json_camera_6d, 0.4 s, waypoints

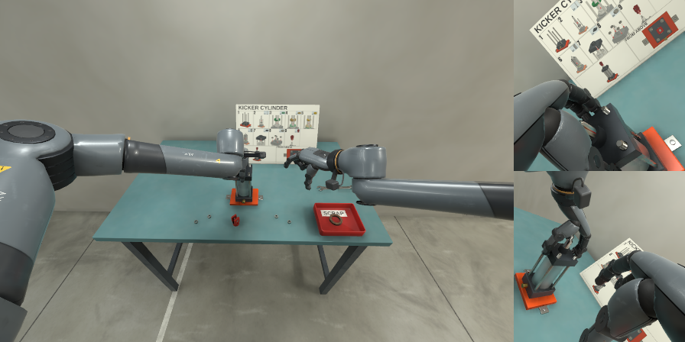R 136 10 603, -21 54 82, -57 -75 35, 57, tips 17 -4 123, 28 94 125, 6 44 75, -13 41 67. L -53 0 710, 0 74 67, -2 67 -74, 69, tips 17 -4 124, 27 -90 125, 6 -90 125, -14 -43 57. Base. Head 0 42. Camera 635, 0 -74 -67
{"right": {"position": [0.136, 0.010, 0.603], "rotation": [-0.796, 0.391, -0.462, -0.568, -0.747, 0.346], "gripper": 0.057, "thumb": [0.017, -0.004, 0.123], "index": [0.028, 0.094, 0.125], "middle": [0.006, 0.044, 0.075], "ring": [-0.013, 0.041, 0.067]}, "left": {"position": [-0.053, 0.000, 0.710], "rotation": [1.000, 0.008, -0.014, -0.016, 0.669, -0.743], "gripper": 0.069, "thumb": [0.017, -0.004, 0.124], "index": [0.027, -0.090, 0.125], "middle": [0.006, -0.090, 0.125], "ring": [-0.014, -0.043, 0.057]}, "base": [0.000, 0.000, 0.000], "head": [0.001, 0.733]}

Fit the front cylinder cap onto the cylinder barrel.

{"right": {"position": [0.134, 0.084, 0.647], "rotation": [-0.879, 0.298, -0.372, -0.465, -0.706, 0.534], "gripper": 0.043, "thumb": [0.017, -0.003, 0.124], "index": [0.026, 0.075, 0.109], "middle": [0.006, 0.044, 0.075], "ring": [-0.013, 0.040, 0.068]}, "left": {"position": [-0.053, -0.015, 0.698], "rotation": [1.000, 0.008, -0.014, -0.016, 0.670, -0.742], "gripper": 0.080, "thumb": [0.017, 0.003, 0.124], "index": [0.028, -0.097, 0.125], "middle": [0.006, -0.097, 0.125], "ring": [-0.013, -0.042, 0.059]}, "base": [0.000, 0.000, 0.000], "head": [0.002, 0.733]}
